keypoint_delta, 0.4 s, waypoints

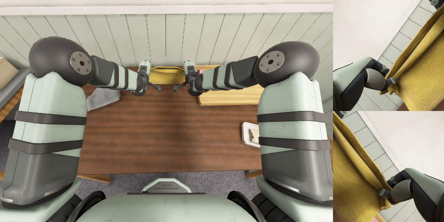R 102 420 565, 0 69 73, -8 -72 69, 4, tips 17 26 105, 19 43 106, 3 41 107, -10 38 102. L -95 419 563, 0 69 72, -9 72 -69, 3, tips 14 -30 104, 18 -46 107, 2 -46 108, -11 -39 103. Base. Head 0 55. Camera 623, 0 82 57, 100 0 0

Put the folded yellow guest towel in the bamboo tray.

R500500515500496505501502499t501536482i496476487m501487492r500497498 L499502516501495504500501497t504465480i498525488m502516491r501500500 B500500500
